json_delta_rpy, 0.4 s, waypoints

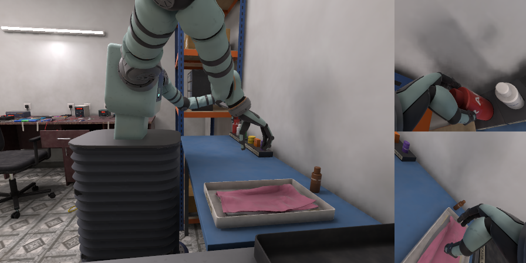R 402 -288 151, 0 0 -100, 100 1 0, 49, tips 12 9 104, 18 70 105, 4 70 105. L 573 530 110, 0 1 -100, -91 -42 0, 41, tips 13 -10 105, 18 -64 105, 4 -63 105. Base. Camera 187 -861 308, 8 98 -19, 100 -8 1

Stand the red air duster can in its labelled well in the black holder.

{"right": {"position": {"x": -0.1, "y": -0.2, "z": 0.0}, "rotation": {"roll": 0.1, "pitch": 0.0, "yaw": 0.0}, "thumb": {"thumb_x": 0.1, "thumb_y": 0.4, "thumb_z": 0.0}, "index": {"index_x": 0.0, "index_y": 0.2, "index_z": 0.0}, "middle": {"middle_x": 0.0, "middle_y": 0.2, "middle_z": 0.0}}, "left": {"position": {"x": 0.8, "y": -1.2, "z": -13.1}, "grip": 0.33, "thumb": {"thumb_x": 1.4, "thumb_y": -21.1, "thumb_z": -3.1}, "index": {"index_x": -0.1, "index_y": 12.9, "index_z": -2.4}, "middle": {"middle_x": -0.2, "middle_y": 6.7, "middle_z": -1.3}}, "base": {"forward": 0.0, "left": 0.1, "turn_left": 0.0}}
